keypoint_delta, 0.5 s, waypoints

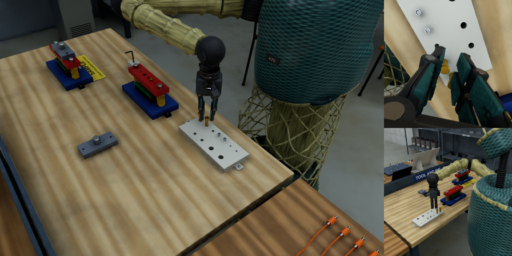R 59 711 876, 0 100 0, -100 0 8, 21. Base. Camera 1632, 1 67 74, 100 -1 0

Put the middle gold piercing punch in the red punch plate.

R500530508504500499496500501 B500500500
